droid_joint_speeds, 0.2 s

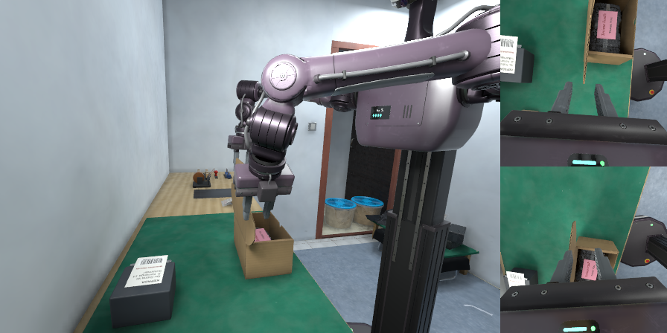R joints 111 68 -115 108 -80 1 42, 457 -351 280, 7 -3 -100, -100 5 -7, 35. L joints 89 12 -99 56 -68 26 32, 585 -6 250, -11 -42 -90, -97 26 0, 35. Torso joints 863. Base. Camera 823 403 442, -46 -87 -18, -88 47 3

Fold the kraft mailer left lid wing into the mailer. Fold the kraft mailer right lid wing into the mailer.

[0.02, -0.33, -0.30, -0.72, 0.15, 0.36, 0.22, 0.68, 0.01, 0.01, 0.01, 0.01, -0.01, 0.00, 0.00, 0.68, -0.007, 0.000, 0.000, 0.00]
